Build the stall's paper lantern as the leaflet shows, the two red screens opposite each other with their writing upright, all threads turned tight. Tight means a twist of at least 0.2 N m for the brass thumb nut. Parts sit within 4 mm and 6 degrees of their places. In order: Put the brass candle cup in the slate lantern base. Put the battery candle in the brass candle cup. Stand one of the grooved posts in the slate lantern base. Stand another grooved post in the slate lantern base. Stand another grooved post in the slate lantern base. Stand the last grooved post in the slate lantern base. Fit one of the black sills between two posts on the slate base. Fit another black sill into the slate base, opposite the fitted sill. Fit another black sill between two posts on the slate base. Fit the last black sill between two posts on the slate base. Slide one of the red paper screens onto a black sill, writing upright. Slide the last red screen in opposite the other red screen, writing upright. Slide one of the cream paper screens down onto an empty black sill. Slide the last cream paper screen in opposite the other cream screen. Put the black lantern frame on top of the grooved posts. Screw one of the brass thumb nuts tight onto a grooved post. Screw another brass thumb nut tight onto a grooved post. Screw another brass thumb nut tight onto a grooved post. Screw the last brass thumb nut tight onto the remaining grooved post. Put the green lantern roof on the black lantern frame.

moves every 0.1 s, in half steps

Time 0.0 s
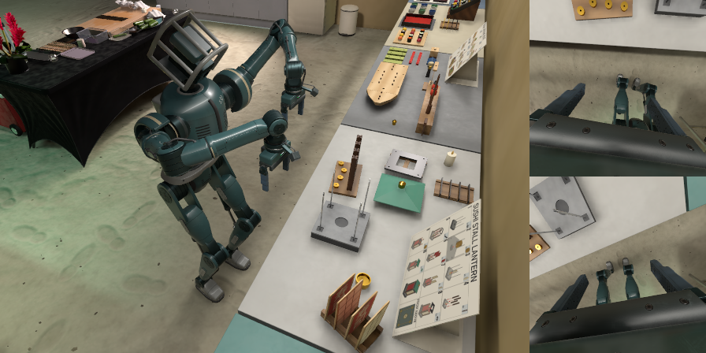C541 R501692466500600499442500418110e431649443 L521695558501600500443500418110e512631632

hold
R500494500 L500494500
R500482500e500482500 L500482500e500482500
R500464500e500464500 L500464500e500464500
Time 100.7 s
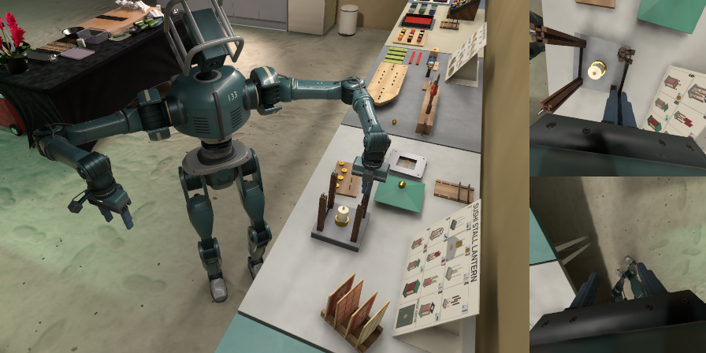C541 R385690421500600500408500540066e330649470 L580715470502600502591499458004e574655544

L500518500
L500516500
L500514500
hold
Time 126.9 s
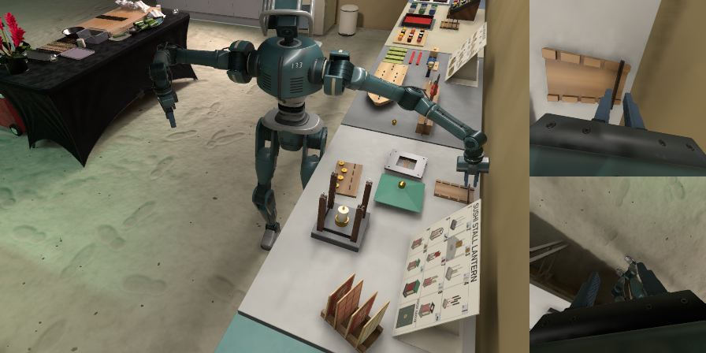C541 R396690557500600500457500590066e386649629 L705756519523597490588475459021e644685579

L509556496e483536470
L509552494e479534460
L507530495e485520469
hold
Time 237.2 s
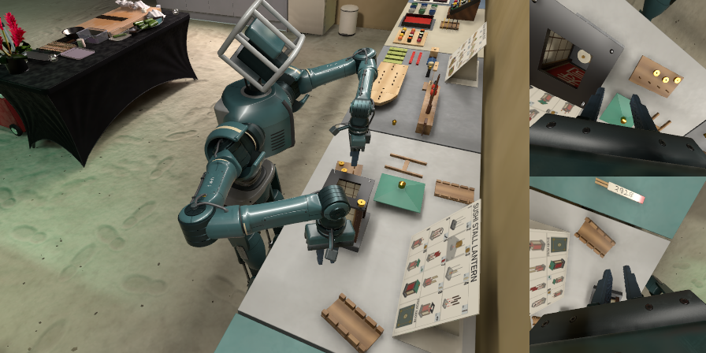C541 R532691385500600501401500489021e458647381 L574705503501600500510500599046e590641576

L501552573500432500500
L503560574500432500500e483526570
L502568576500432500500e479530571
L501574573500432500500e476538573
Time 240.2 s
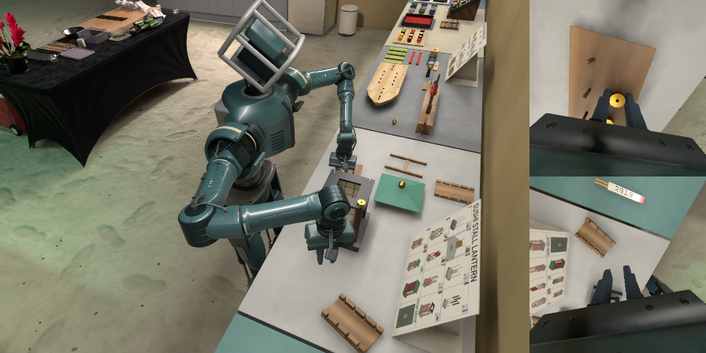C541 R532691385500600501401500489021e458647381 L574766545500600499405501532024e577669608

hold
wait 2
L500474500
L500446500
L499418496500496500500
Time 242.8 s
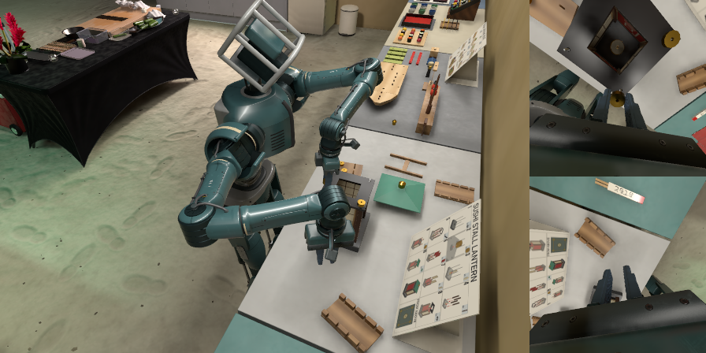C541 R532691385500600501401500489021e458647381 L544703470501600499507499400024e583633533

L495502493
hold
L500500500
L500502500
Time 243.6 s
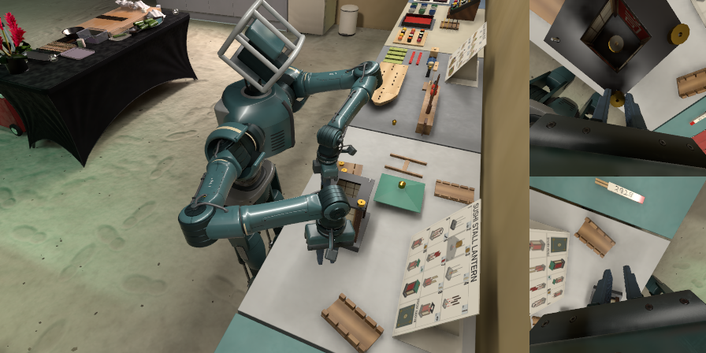C541 R532691385500600501401500489021e458647381 L544708469501600499509499400024e582635531

L500522500
L502516500
L500514500
L500512500
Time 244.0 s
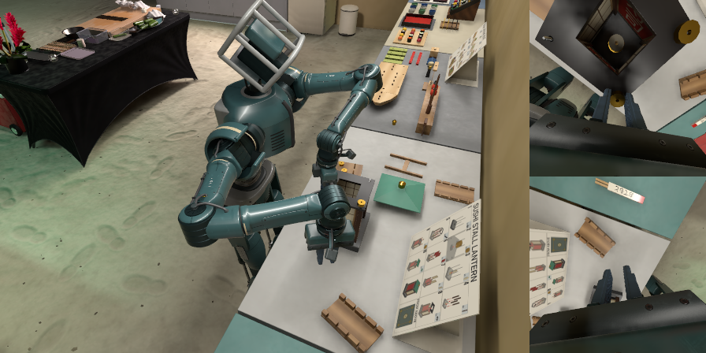C541 R532691385500600501401500489021e458647381 L543713469501600499509499400024e583637530

L500508500
hold
hold
L500502500500546500500
L500502500500594500500e504514501
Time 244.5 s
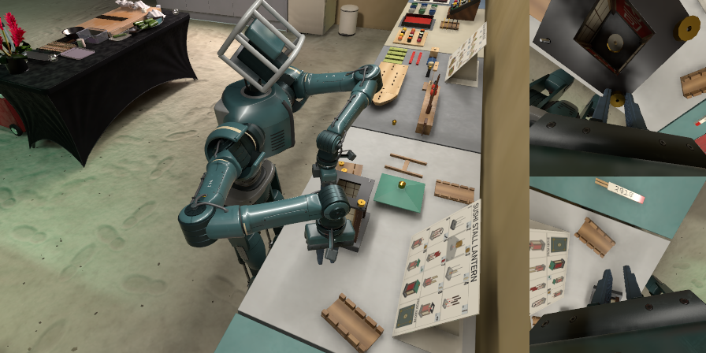C541 R532691385500600501401500489021e458647381 L543713469501600498497499400024e583638530

L500502500500616500500
L498502500502620500500
L500502500502620498500e504516499
L500502502502620498500
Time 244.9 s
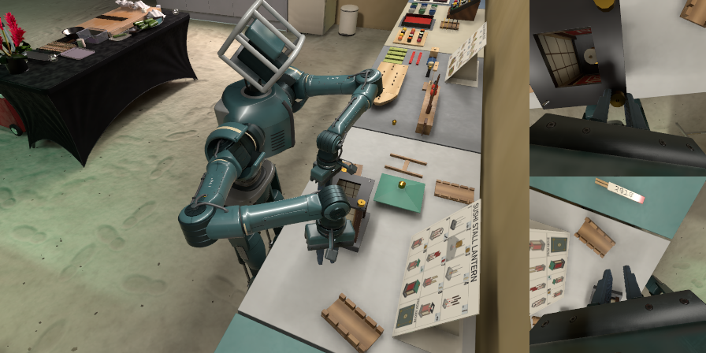C541 R532691385500600501401500489021e458647381 L543713468500600498423499436024e584642530

L500502502502618498500e502506500
L500502502502618498500
L500502502502618498500
L500502502502618498500e502512498
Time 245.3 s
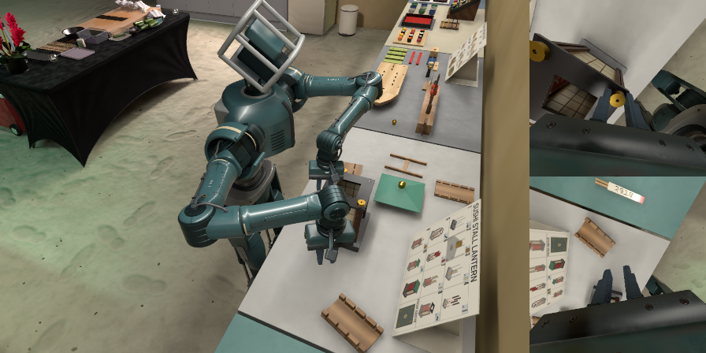C541 R532692385500600501401500489021e458647381 L543713468500600498400500507024e585644530

L502502502500618498500
L502502502500618498500
L502502502501618496500e500508498
L502502502501618496500
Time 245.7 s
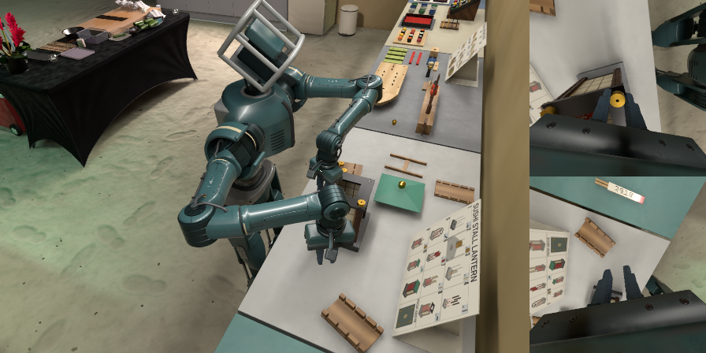C541 R532691385500600501401500489021e458647381 L542713468500600498449501586024e585647530

L504502503500618498500e500504500
L504502503500618498500
L504502503500618498500
L504502501502618498500e500504500
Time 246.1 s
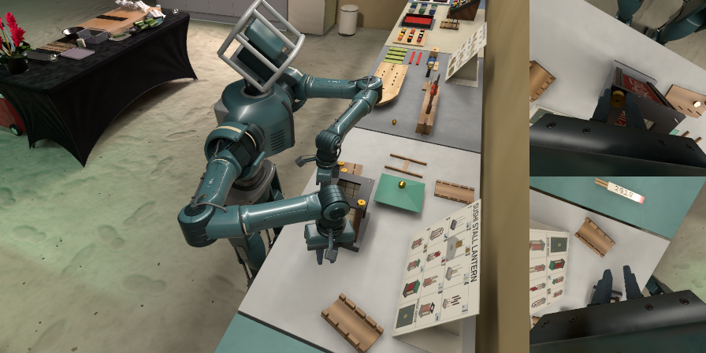C541 R532691385500600501401500489021e458647381 L542713469500600498533502594024e586648531

L504502501502618498500
L504502501500618498500
L504502501500618498500e502504502
L504502499500616498500
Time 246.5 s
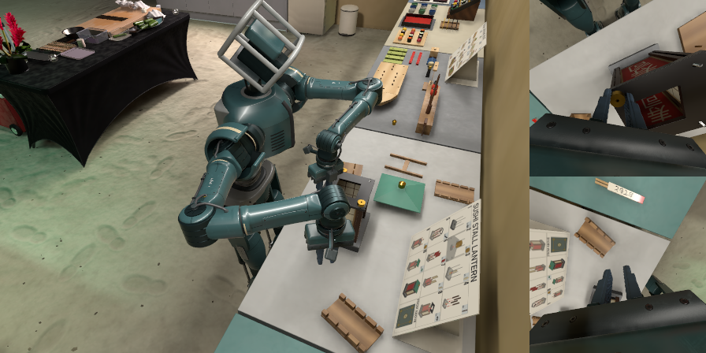C541 R532691385500600501401500489021e458647381 L543713469500600498593501536024e586650531

L504502499500616498500
L502502498500610498500
L502502498500570498500
L502502498500528498500
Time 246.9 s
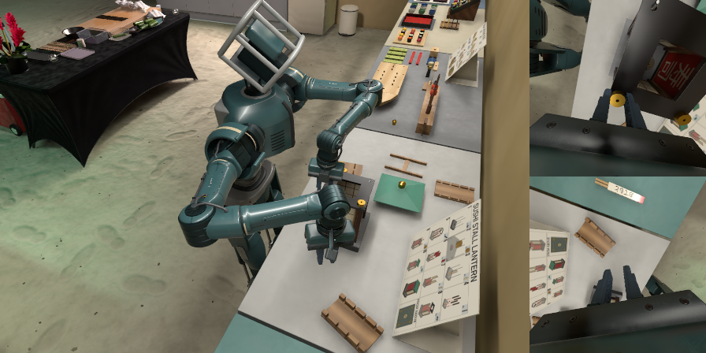C541 R532691385500600501401500489021e458647381 L543713469500600498594500466024e586651531

Le498492498
hold
hold
L502502498500498498511
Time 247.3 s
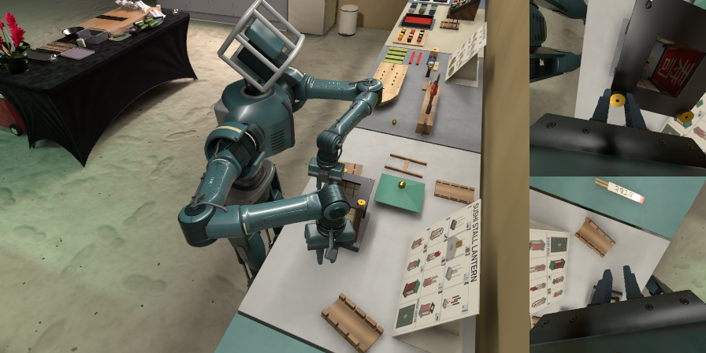C541 R532691385500600501401500489021e458647381 L543713469500600498593500463024e586651531

hold
hold
hold
L498498500500492500500
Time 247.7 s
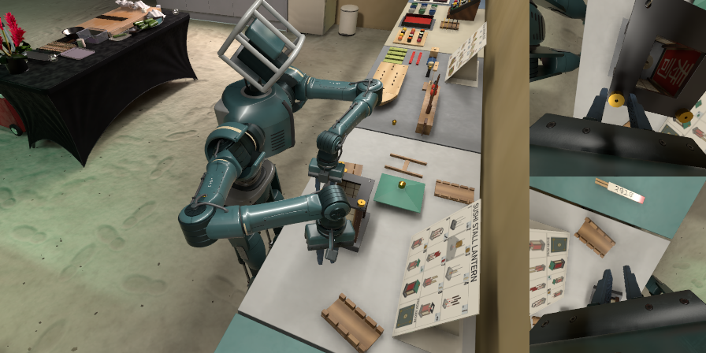C541 R532691385500600501401500489021e458647381 L543714469501600499593499464035e586650531

L498498500498452500500
L498498500498406500500
L500498500498384502500
L500498500500380502500e498488500
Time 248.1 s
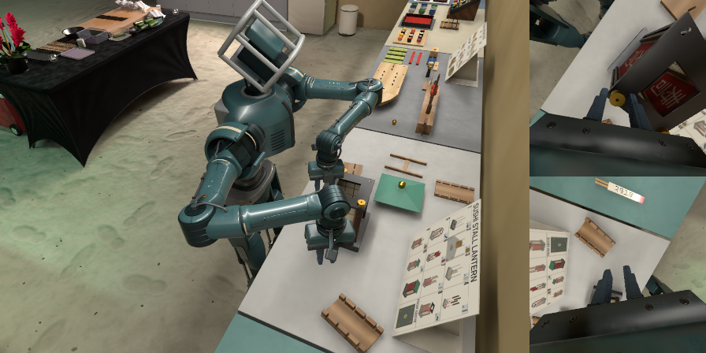C541 R532691385500600501401500489021e458647381 L543713469501600498598500519035e586650531

L500500500500378500500
L500500498500378500500
L500500500498378500500
L500500500498378500500
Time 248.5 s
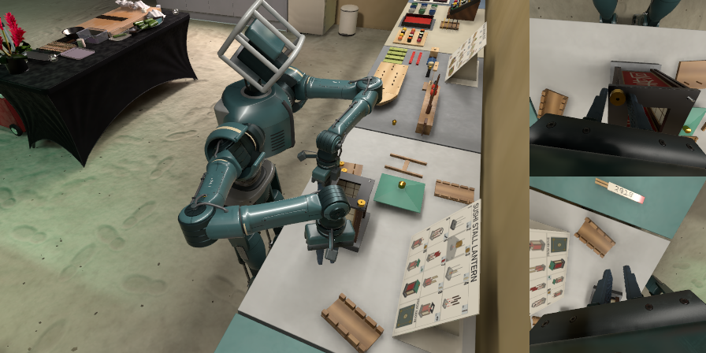C541 R532691385500600501401500489021e458647381 L543713469501600498547501588035e585648531

L500500500498378502500e498488500
L500502500498380502500
L500500500500380500500
L500500500500378502500
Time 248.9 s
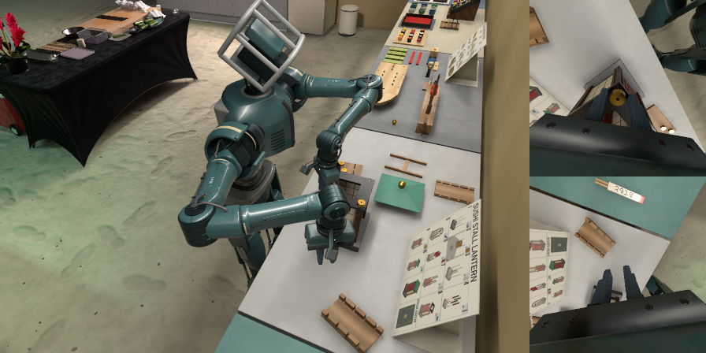C541 R532691385500600501401500489021e458647381 L543713469501600498461502592035e585646530

L500500500498378502500e498486502
L500500500498378500500
L500500500500380500500
L500500500500380502500
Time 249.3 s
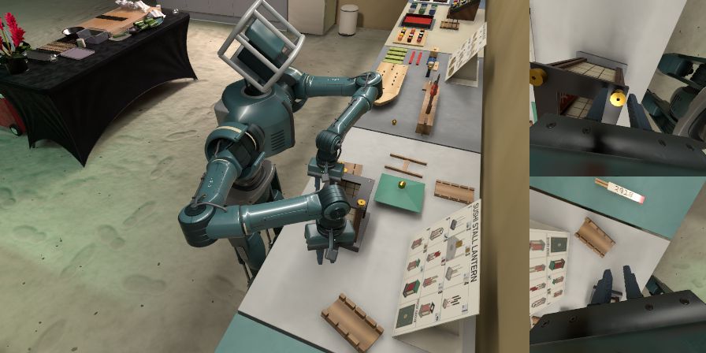C541 R532691385500600501401500489021e458647381 L543713469501600498404501528035e585644530

L500500500498378502500e496484499
L500500500498378500500
L500500502500380500500
L500500500498378502500
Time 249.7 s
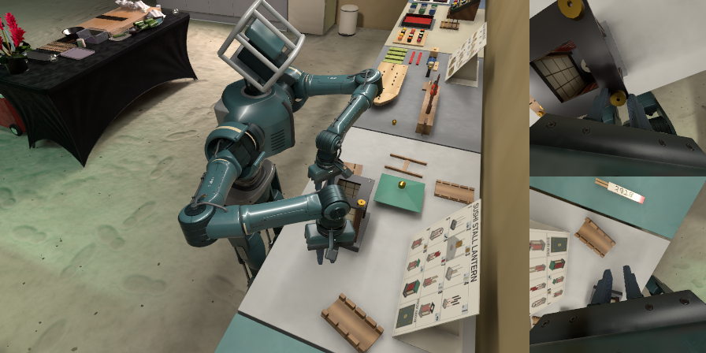C541 R532691385500600501401500489021e458647381 L543713469501600499417500444035e584641530

L500500500498378502500
L500500500498378502500e494482499
L500500500500380500500
L500500500500380500500
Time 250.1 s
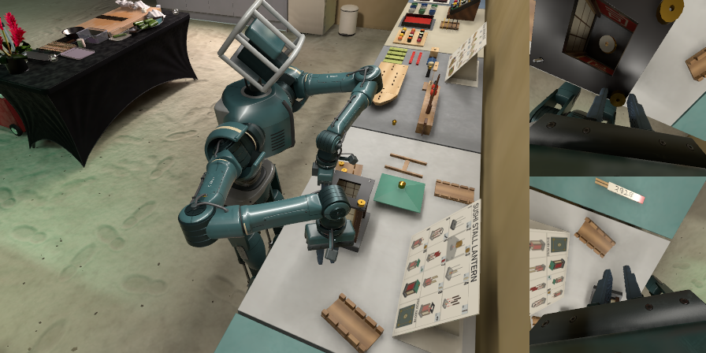C541 R532691385500600501401500489021e458647381 L543713469501600499492499400035e583638530

L500500500498380502500
L500500500498388502465e492480499
L500500500500428500500
L500500500500472500500
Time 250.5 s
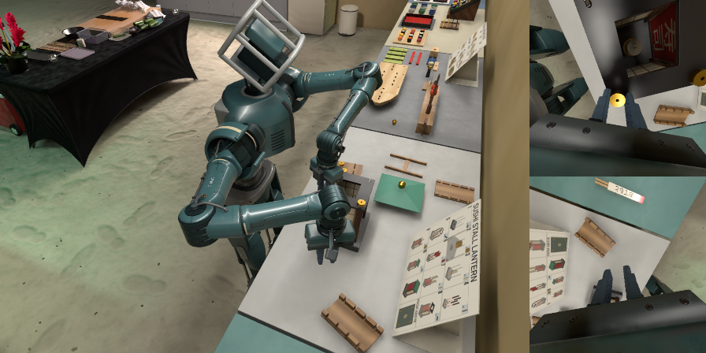C541 R532691385500600501401500489021e458647381 L543713469500600499559499419025e582634529

hold
L500500500500510500500
L500500500500550500500
L498500500500594500500
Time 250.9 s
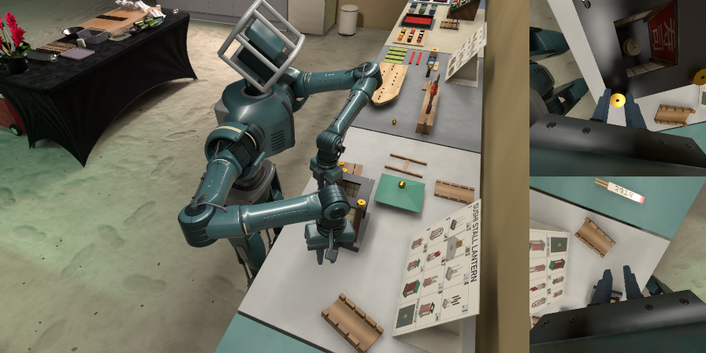C541 R532691385500600501401500489021e458647381 L543713469500600498551498414024e582635530

L498500500500616500500e506516501
L498500500502622498500
L498500500502622498500
L498500502502622500500e504514501
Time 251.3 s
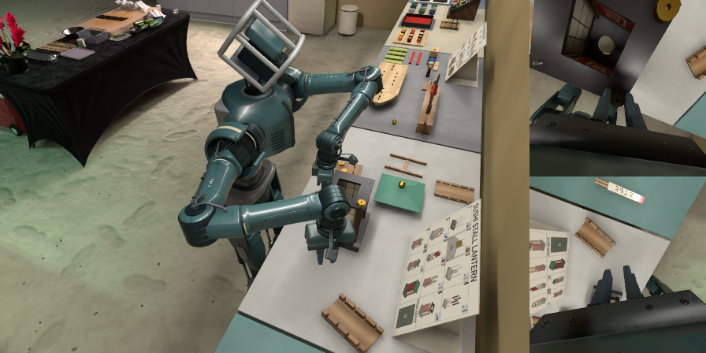C541 R532691385500600501401500489021e458647381 L543713469501600498468499405024e583639530

L500500502502622500500
L500500502502622498500
L500500502502622498500
L500500502502622498500e502508500
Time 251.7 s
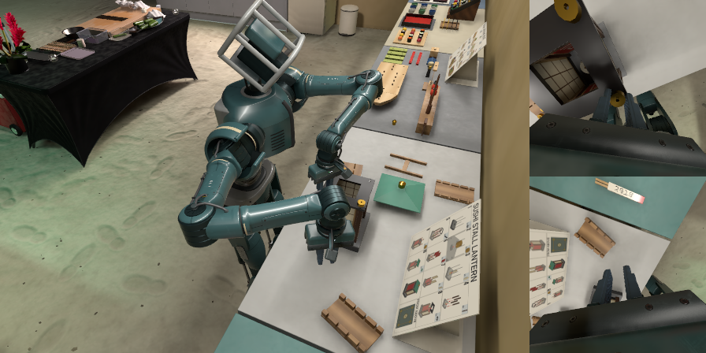C541 R532691385500600501401500489021e458647381 L543713468500600498406499466024e584643530

L500500502502622498500
L501500504502622498500
L502500502502622498500e502508500
L502500502503622496500
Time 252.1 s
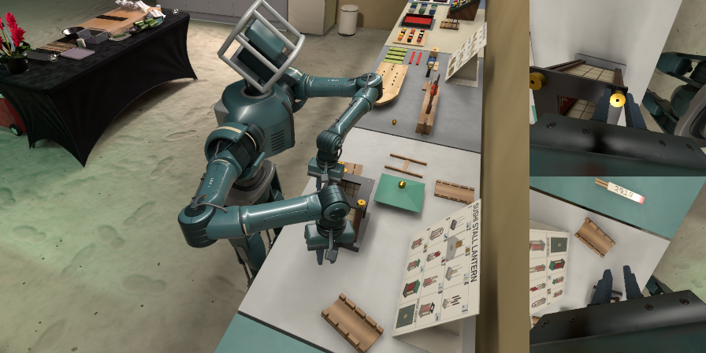C541 R532691385500600501401500489021e458647381 L543713468500600498414501552024e585645531

L504500503503620496500
L504500503500620498500e502510500
L504500503500622498500
L504500501500622498500
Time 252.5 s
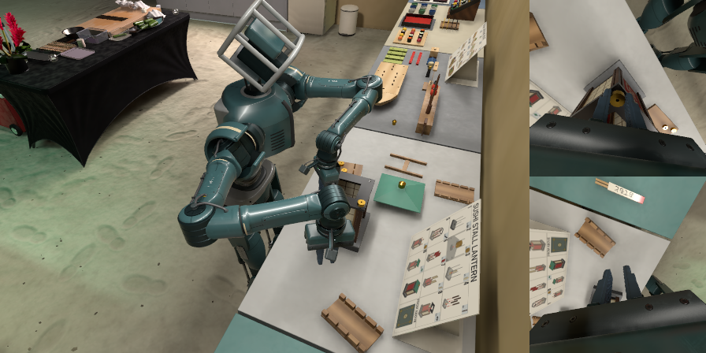C541 R532691385500600501401500489021e458647381 L542713469500600498486502599024e585647530

L504500501502622498500e500502500
L504500501502622498500
L504500501500622498500
L504500499500622498500e500502500
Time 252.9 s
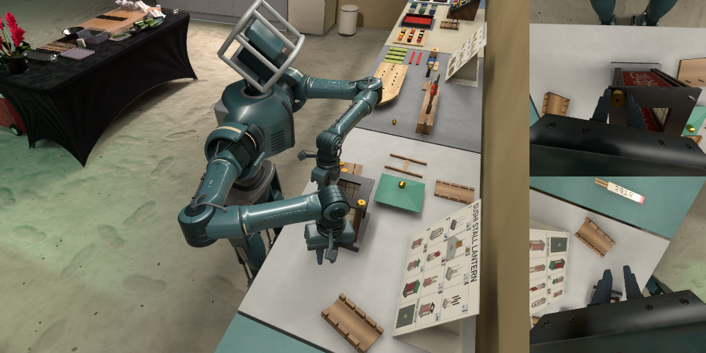C541 R532691385500600501401500489021e458647381 L543713469500600498560501580024e586649531

L504500499500620498500
L502500498500620498500
L502500498500620498500
L502500498500614498500e500498500
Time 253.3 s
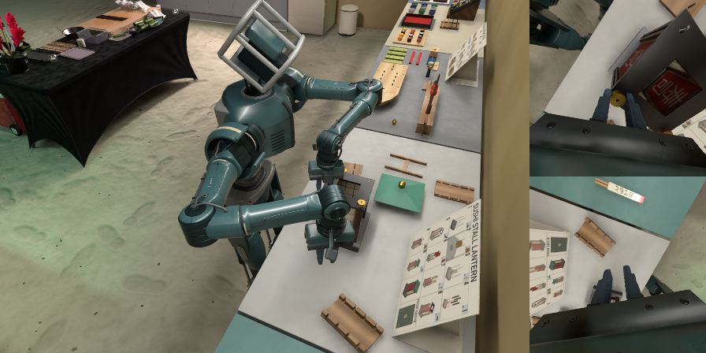C541 R532691385500600501401500489021e458647381 L543713469500600499600500494024e586651531

L502500498500574498500
hold
hold
hold
L500500498498500498511
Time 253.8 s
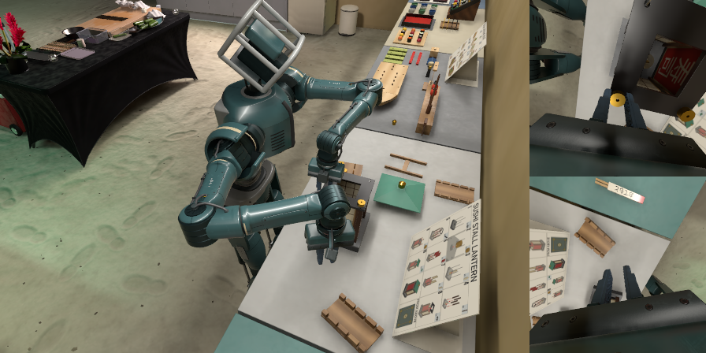C541 R532691385500600501401500489021e458647381 L543713469500600499592500462024e586650531

hold
hold
hold
hold
